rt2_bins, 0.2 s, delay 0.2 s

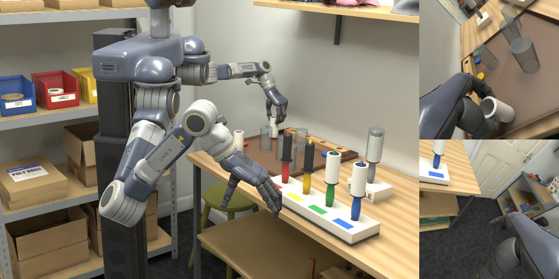R 363 -434 217, 0 0 -100, 100 0 0, 96, tips 15 -12 123, 21 106 124, 4 106 125, -13 107 122, -28 104 102. L 358 630 93, 0 0 -100, -74 67 0, 33, tips 15 -21 124, 24 -68 125, 6 -69 125, -10 -40 62, -21 -40 56. Base. Camera 454 -1413 731, -18 92 -34, 98 19 1

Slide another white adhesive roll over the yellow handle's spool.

0 128 128 128 128 128 128 0 128 128 128 128 128 128 128 128 128 128 128 128 128 128 128 135 102 152 125 129 125 207 129 128 129 128 128 128 128 128 128 128 127 127 128 128 127 128 128 128
